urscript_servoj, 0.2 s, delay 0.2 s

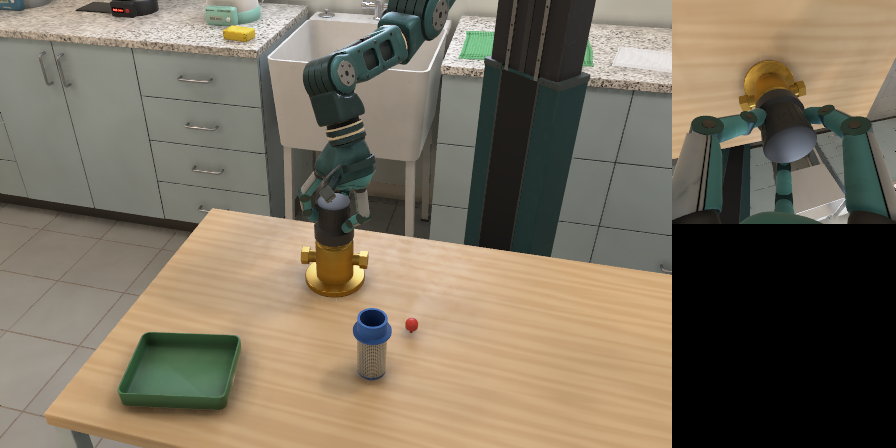R joints -19 53 36 24 -84 101, 605 185 1005, 3 -27 -96, 10 -96 27, 51, tips 0 -32 151, 30 17 152, -31 18 152. Torso joints 829. Base. Camera 1135 947 1603, -48 -68 -55, -81 58 -1
servoj([-0.3259, 0.9243, 0.6295, 0.4185, -1.4608, 1.7701])
rq_move(166)
set_thumb([0.000, -0.032, 0.151])
set_index([0.030, 0.017, 0.152])
set_middle([-0.031, 0.018, 0.152])
set_torso([0.829])
set_base([0.000, 0.000, 0.0000])

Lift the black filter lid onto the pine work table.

servoj([-0.3258, 0.9521, 0.5769, 0.3364, -1.7901, 0.9316])
rq_move(192)
set_thumb([0.000, 0.003, 0.132])
set_index([-0.015, -0.009, 0.119])
set_middle([0.015, -0.008, 0.120])
